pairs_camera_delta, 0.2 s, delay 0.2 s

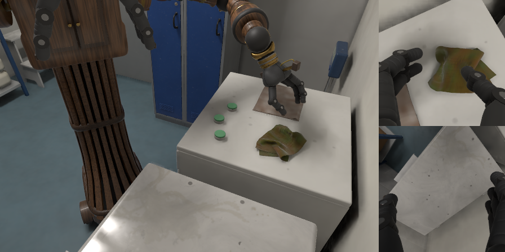R -136 -125 392, -1 77 63, 92 -25 31, 126, tips 0 -75 145, 23 74 147, 0 74 147, -23 74 147. L 326 -69 864, 50 85 19, -76 53 -38, 56, tips 0 37 145, 23 -35 147, 0 -36 147, -23 -101 131. Camera 635, 1 -77 -63

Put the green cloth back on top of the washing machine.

done
